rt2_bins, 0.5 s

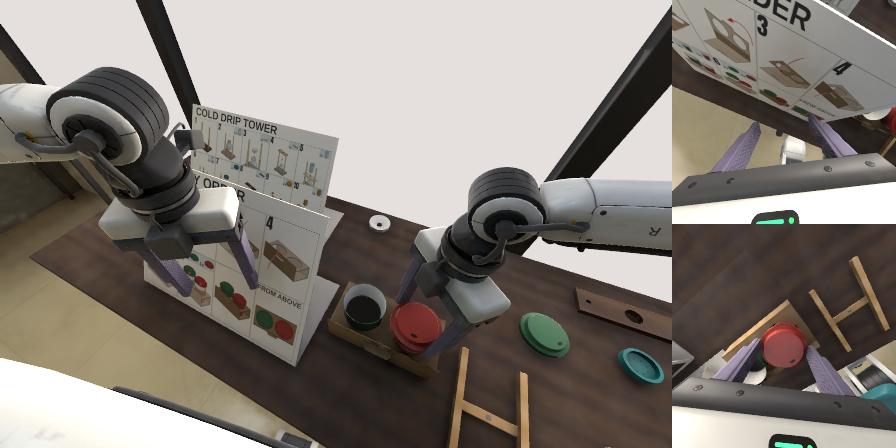R 357 -64 108, -7 10 -99, -83 -55 1, 86. L 300 250 188, 0 0 -100, 39 -92 0, 89. Base. Camera 147 21 540, 66 18 -73, 27 -96 0

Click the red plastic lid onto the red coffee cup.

0 129 125 123 110 115 128 110 128 128 128 128 128 128 78 128 128 128
